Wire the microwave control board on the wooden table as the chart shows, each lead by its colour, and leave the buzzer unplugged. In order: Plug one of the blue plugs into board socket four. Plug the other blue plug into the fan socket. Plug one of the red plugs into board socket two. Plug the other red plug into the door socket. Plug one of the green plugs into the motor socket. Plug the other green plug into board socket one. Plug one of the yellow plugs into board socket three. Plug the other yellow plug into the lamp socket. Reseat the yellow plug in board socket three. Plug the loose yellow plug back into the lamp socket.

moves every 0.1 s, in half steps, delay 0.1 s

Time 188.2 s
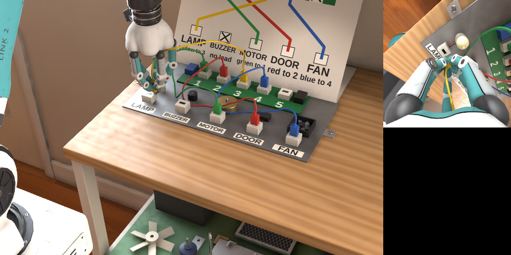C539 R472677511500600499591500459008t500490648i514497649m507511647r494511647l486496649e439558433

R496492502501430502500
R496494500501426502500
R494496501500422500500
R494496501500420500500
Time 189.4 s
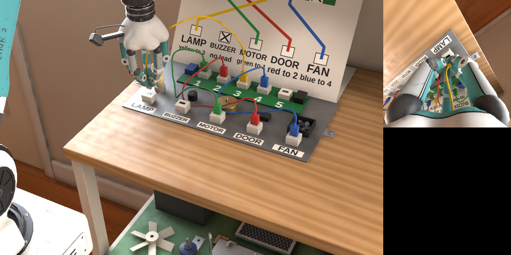C539 R468676514500600500550500586008t500490648i514497649m507511647r494511647l486496649e438558434

hold
R501502497496500502500
R502508499495500503500
R502508499496500502500
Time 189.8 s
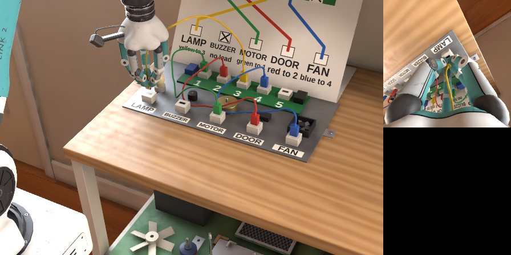C539 R468677514499600498548502588008t500490648i514497649m507511647r494511647l486496649e439559435

R502506499
R501506497
R501508497
R501510497
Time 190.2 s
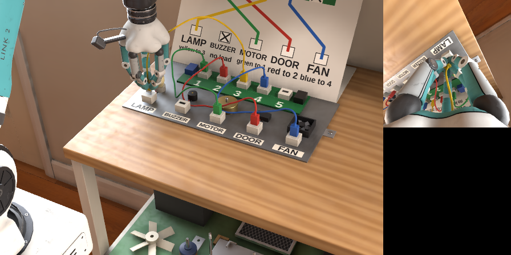C539 R468679514499600497548503588008t500490648i514497649m507511647r494511647l486496649e439560436

R501510497
hold
hold
R499510498
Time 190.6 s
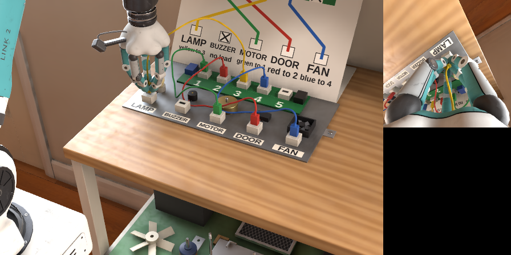C539 R468680514499600497548503588008t500490648i514497649m507511647r494511647l486496649e439560437

R499514498
R498516496
R500520496
R500518496
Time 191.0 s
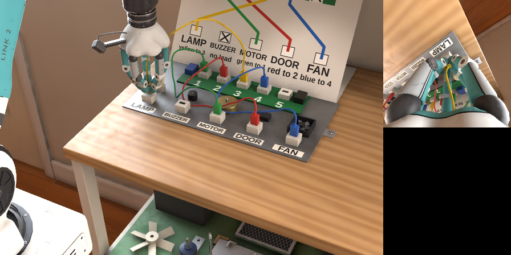C539 R468682514499600497548503588008t500490648i514497649m506511647r494511647l486496649e440561437

hold
hold
R500502496
R501494497
R501492497
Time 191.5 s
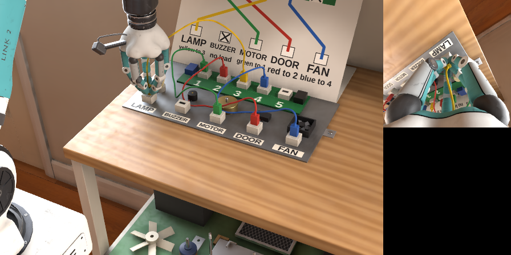C539 R468682514499600497548503588008t500490648i514497649m507511647r494511647l486496649e440561437

hold
hold
Rt500503497i506496501m503504500r497503500l494497501
Rt500491499i505494500m504506500r496506500
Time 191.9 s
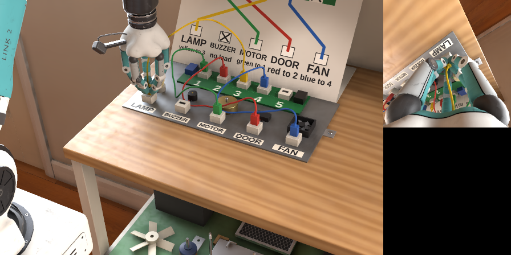C539 R468681514499600497548503588008t500490648i515497649m507511647r494511647l486496649e439561437

Ri505493500l494496500
Rt500491499i506497500m505505500r495505500l494497500
Rt500490499i500501498m505505500r495505500l498499499
Rt500489499i498503498l501501498
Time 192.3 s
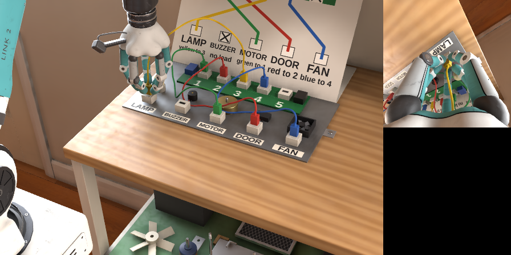C539 R468681514499600497548503588022t500482647i520491649m510517647r490517647l481493649e439560437

Rt500487500i497503498m502502500r497502500l503502498
Ri498502499
Rt500496501
Rt500499500
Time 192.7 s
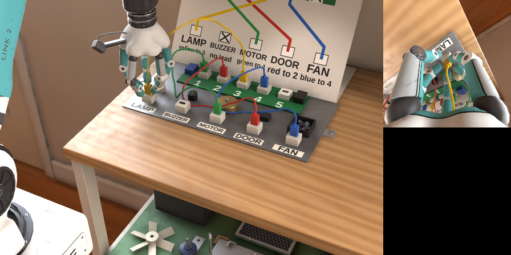C539 R468681514499600497548503588038t500468647i518494647m514520647r486520647l482494647e439560437

hold
hold
R501482497
R501464497r500500499
R499450494504500498500
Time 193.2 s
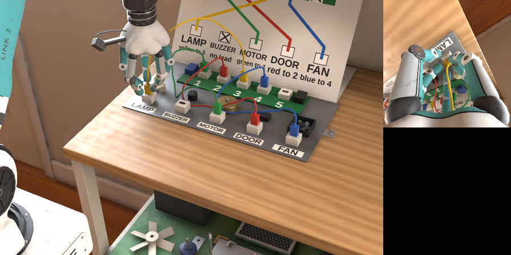C539 R468678514499600497548503588039t500467647i518494647m514520647r486520647l482494647e439560436

R496444488505500497500
R487440475505500497500
R479440459
R472444445
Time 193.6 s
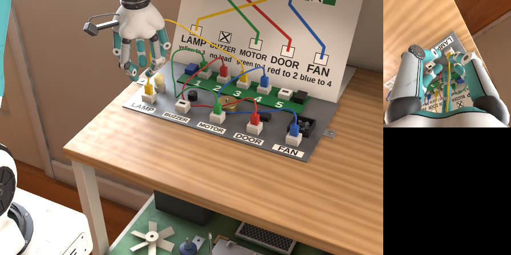C539 R466667510500600500548500588039t500467647i518494647m514520647r485521647l482494647e436554429

R467444434
R464454424
R467458418
R482466415
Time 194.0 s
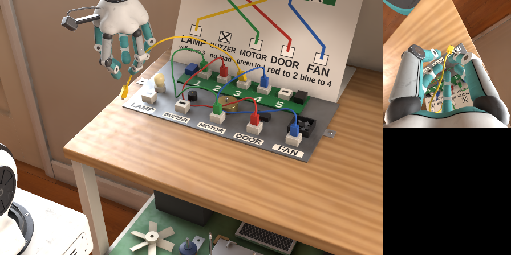C539 R459656495500600501548499588039t500467647i518494647m514520647r486520646l482494647e430545413

R498474416
R515482423
R522486433
R516492461
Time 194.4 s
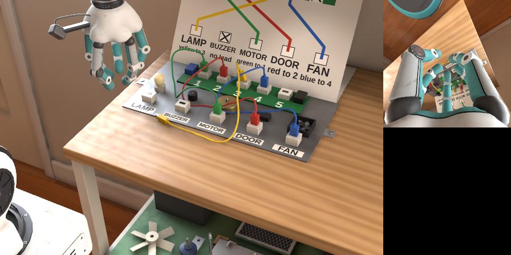C539 R460651478500600501548499588039t500467647i518494647m514520647r486520646l482494647e425541396

R504498487
R501500497
hold
Rt500504500i509497500m503503500r497503500l491497499
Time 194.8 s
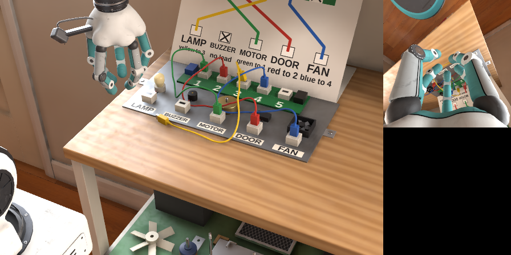C539 R461651475500600500548499588039t500467647i518494647m514520647r486520646l482494647e423540393

Rt500501500i513496500m505506500r495506500l487496499
Rt500497500i515495500m507509500r494509500l485495500
Rt500491500i514496500m507510500r493510500l486495500
Rt500489500i513496500m507510500r493510500l487496500
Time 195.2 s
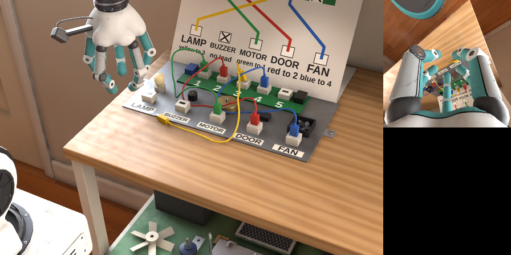C539 R461651475500600500548500588049t500467647i530490647m519526647r481526646l470490646e423540393

Rt500489500i512496500m507510500r493510500l488496500
Rt500489500i512496500m507510500r493510500l488496500
Rt500489500i512496500m507510500r493510500l488496500
Rt500488500i512496500m507510500r493510500l488496500
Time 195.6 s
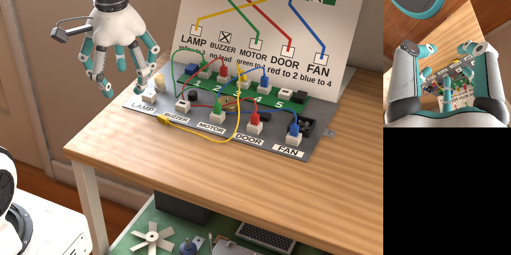C539 R461651475500600500548500588077t500453647i544486647m527538647r473538646l456486647e423540393

Rt500488500i512496500m507510500r493510500l488496500
Rt500488500i512496500m507510500r493510500l488496500
Rt500489500i511496500m507510500r493510500l489496500
Rt500489500i511496500m508510500r492510500l489496500
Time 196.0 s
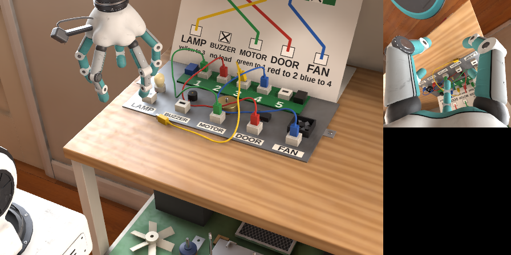C539 R461651475500600500548500588105t500439647i558481647m535549647r465549646l442481647e423540393

Rt500489500i511497500m507509500r493509500l489497500
hold
hold
Rt500499500
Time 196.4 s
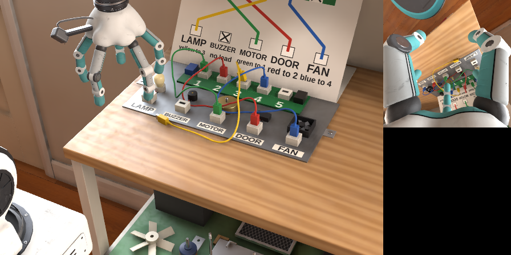C539 R461651475500600500548500588129t500427647i569478647m542559647r458559647l431478647e423540393

Rm501501499
hold
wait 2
R512498505500522500500t500504500i498500500m498497500r502497500l503501500
R523500511500546500500t500508500i495501500m496494500r504494500l506502500
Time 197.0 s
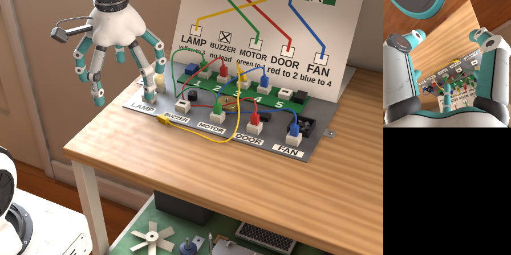C539 R461651475500600500550500587131t500427647i570478647m543560646r457559647l430478647e423540393

R532500515500556500500t500511500i491502500m494492500r506492500l509503500
R535498516500558500500t500509500i490503500m493491500r507491500l511503500
R536500518500562500500t500506500i490503500m493491500r507491500l511503500
R537502519500566500500t500504500i490504500m493490500r507490500l511503500
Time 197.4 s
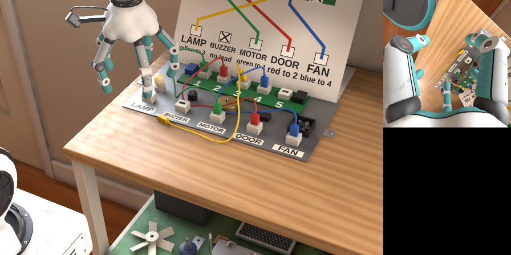C539 R469651480500600500585500552107t500438647i560480647m536550646r465549647l441481647e427541400

R540502522500570500500t500504500i489504500m493490500r507490500l511504500
R543502523502572499500t500506500i489504500m493490500r507490500l511504500
R544504525502572499500t500507500i489503500m493490500r507490500l511504500
R545504527502574499500t500509500i489503500m493491500r507490500l512504500
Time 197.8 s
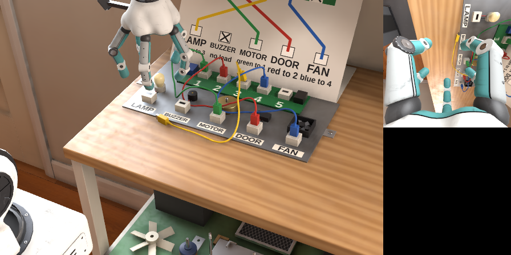C539 R477652485500600500600500507087t500443647i549484647m529540646r472539647l452485647e431543405

R546504528500576500500t500510500i489504500m493491500r507490500l512504500
R546506528500576500500t500511500i488504500m493491500r507490500l512504500
R546510528501576497500t500511500i488504500m493491500r507490500l511503500
R544514529504576498500t500511500i488504500m493490500r506492500l511503500
